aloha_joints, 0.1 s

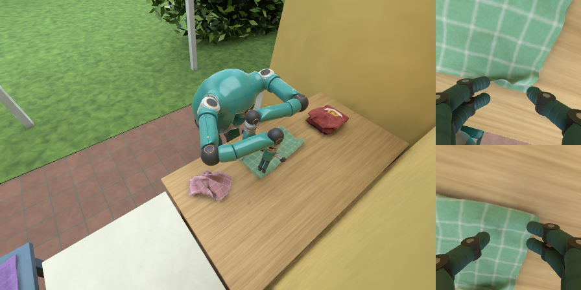R joints 106 65 -57 110 -85 100 -34, 488 -160 866, 0 1 -100, 24 -97 -1, 45, tips 0 -32 145, 12 31 147, -12 30 146. L joints 129 16 -72 97 -83 92 33, 338 -153 865, 0 -1 -100, 24 -97 1, 45, tips 0 32 145, 12 -31 146, -12 -30 146. Torso joints 336. Base. Camera 789 -766 1763, -49 43 -76, 64 77 2
[2.256, 0.285, -1.252, 1.686, -1.446, 1.608, 0.568, 0.36, 0.000, 0.032, 0.145, 0.012, -0.031, 0.146, -0.012, -0.030, 0.146, 1.850, 1.141, -0.996, 1.926, -1.486, 1.747, -0.600, 0.36, 0.000, -0.032, 0.145, 0.012, 0.031, 0.147, -0.012, 0.030, 0.146, 0.336, 0.000, 0.000, 0.000]

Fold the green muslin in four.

[2.239, 0.281, -1.270, 1.666, -1.466, 1.595, 0.547, 0.36, 0.000, 0.032, 0.145, 0.012, -0.031, 0.146, -0.012, -0.030, 0.146, 1.828, 1.138, -1.006, 1.922, -1.509, 1.729, -0.602, 0.35, 0.000, -0.032, 0.145, 0.012, 0.031, 0.147, -0.012, 0.030, 0.146, 0.336, 0.000, 0.000, 0.000]
